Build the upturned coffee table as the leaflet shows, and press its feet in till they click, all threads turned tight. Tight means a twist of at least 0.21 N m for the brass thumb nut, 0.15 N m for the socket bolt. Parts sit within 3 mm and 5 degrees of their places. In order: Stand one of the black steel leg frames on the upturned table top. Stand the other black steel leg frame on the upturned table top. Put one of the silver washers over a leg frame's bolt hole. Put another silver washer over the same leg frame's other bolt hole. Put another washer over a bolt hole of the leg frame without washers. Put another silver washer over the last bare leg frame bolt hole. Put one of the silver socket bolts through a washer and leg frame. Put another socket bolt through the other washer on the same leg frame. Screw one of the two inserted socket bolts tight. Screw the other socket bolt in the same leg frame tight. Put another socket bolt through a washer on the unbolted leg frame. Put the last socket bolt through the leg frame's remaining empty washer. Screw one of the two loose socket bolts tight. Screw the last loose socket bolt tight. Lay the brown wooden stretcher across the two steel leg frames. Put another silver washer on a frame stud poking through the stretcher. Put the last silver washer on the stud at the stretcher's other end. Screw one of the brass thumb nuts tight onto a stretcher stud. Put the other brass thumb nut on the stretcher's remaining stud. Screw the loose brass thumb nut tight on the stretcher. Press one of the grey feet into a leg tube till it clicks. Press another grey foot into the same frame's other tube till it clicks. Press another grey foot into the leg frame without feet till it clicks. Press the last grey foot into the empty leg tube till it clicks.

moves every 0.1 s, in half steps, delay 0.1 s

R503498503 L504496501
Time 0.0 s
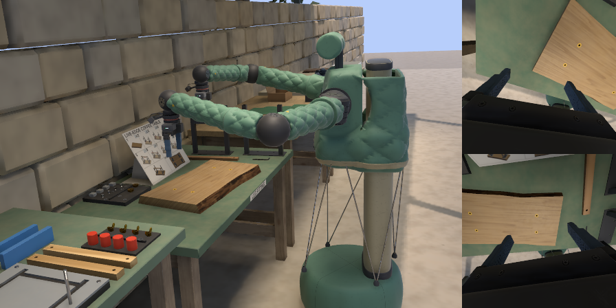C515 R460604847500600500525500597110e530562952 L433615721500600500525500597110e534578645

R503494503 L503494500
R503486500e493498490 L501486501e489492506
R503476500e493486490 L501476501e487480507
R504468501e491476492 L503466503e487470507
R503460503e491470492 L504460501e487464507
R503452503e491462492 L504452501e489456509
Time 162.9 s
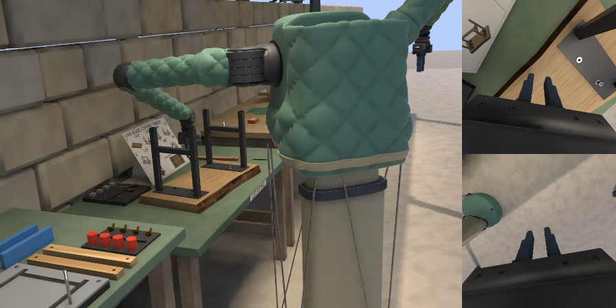C515 R723558816500600500565500576023e726438706 L434649824498598519600500509022e393533709

L390488464501472501500
L393490461501474501500
L392496454500474500500e478502454
L393498453500476500500e481502459
L394500451501476501500e482504458
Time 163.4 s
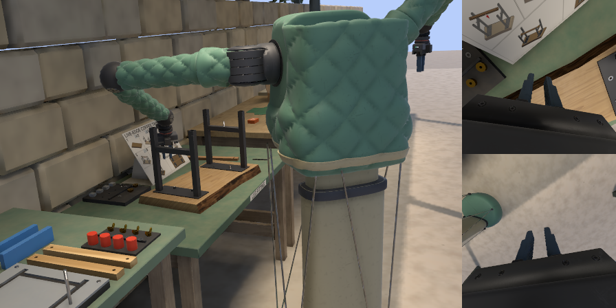C515 R723558816500600500565500576023e726438706 L405647814493598519594500534022e385531693

L399506450501476501500e485508464
L396510450500476500500e488506466
L396516450500476500500
L394520457500474500500
L392528463500470500500e500520494
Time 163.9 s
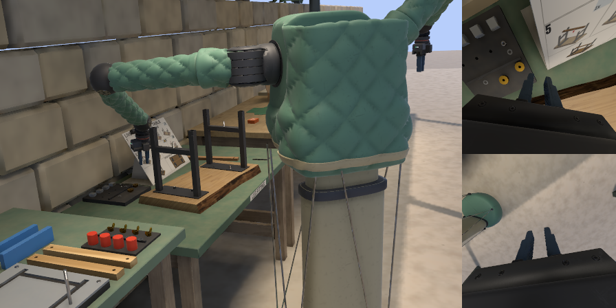C515 R723558816500600500565500576023e726438706 L378650801489598517584500554022e381533681

L399540478500466500500
L411548500500464500500
L430554516500466500500
L452554521500474500500
L476540516499484501500
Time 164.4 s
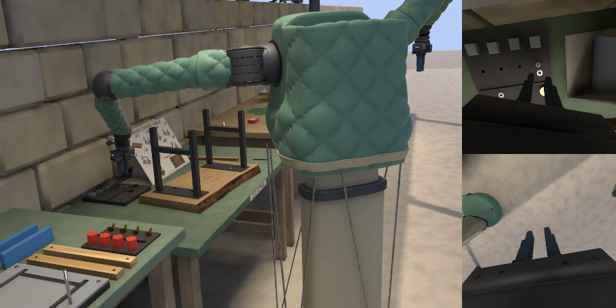C515 R723558816500600500565500576023e726438706 L354663800486598513565500576022e385542689

L492518509
hold
L501494496
hold
L501506499e512506520
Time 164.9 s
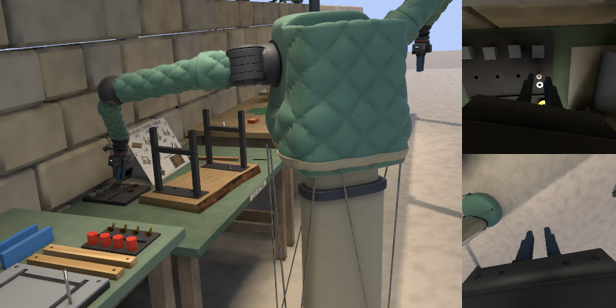C515 R723558816500600500565500576023e726438706 L352667801485598511561500579022e386543691

L500522500
L503530500
L503532497
L500522497
L500514497
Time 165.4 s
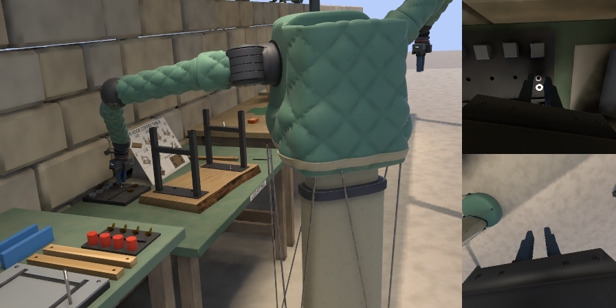C515 R723559816500600500565500576023e726438706 L353674802485598511561501579022e388547694

L500506497
hold
hold
hold
hold
L501498499501500499478
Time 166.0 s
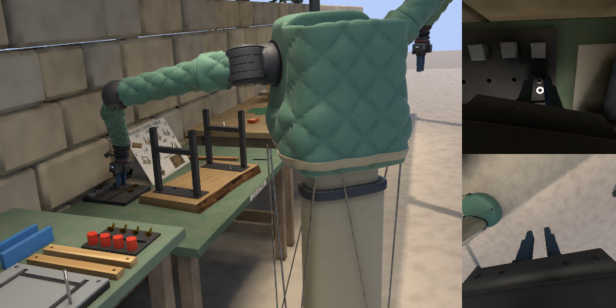C515 R723558816500600500565500576023e726438706 L353675802484598511561500579022e388548694

hold
hold
hold
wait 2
L500480497
L503460494
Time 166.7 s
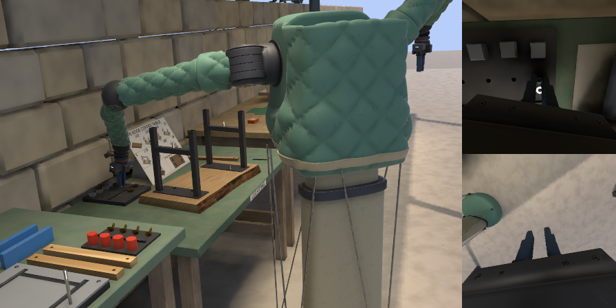C515 R723558816500600500565500576023e726438706 L353675802485598512561500579012e388548694

L515442484500510500500e486470483
L532438472500520500500e481458468
L547432465500530500500
L559434465499534499500
L569440472499536499500
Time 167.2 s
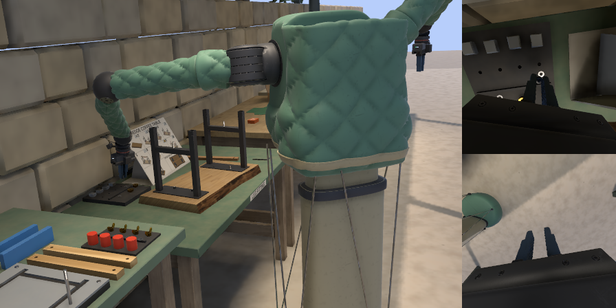C515 R723558816500600500565500576023e726437706 L360660796487598514573500568012e381536681

L576446484497538497500
L585454504496536496500e500480506
L591464524494534497500e509486534
L594472543494530497500e517492558
L593482556496528499500
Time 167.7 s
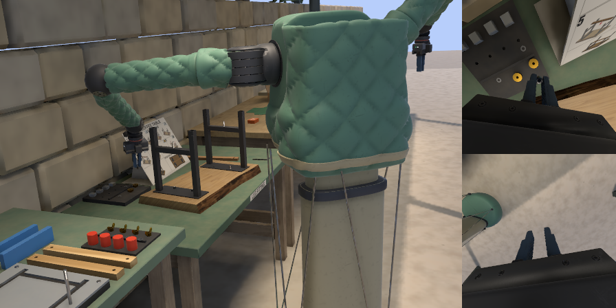C515 R723558816500600500565500576023e726438707 L382648797493599514591500542012e381530681

L590494562496524499500
L588500562497522497500e533512581
L589504560499524499500e537510586
L590506559500526500500e540514585
L592510555500526500500e541520581
